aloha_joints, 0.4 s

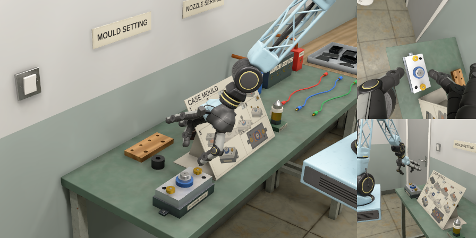R joints -53 9 0 133 4 8 53, 411 455 218, 30 40 -86, 95 -14 27, 59, tips 0 -42 176, 30 124 157, 0 40 178, -30 122 159. Torso joints 528. Base. Camera -577 1439 1023, 66 -61 -45, -67 -74 2
[-0.918, 0.153, -0.007, 2.329, 0.063, 0.132, 0.930, 0.39, 0.000, -0.042, 0.176, 0.030, 0.124, 0.157, 0.000, 0.040, 0.178, -0.030, 0.122, 0.159, 0.528, 0.000, 0.000, 0.000]

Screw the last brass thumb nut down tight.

done
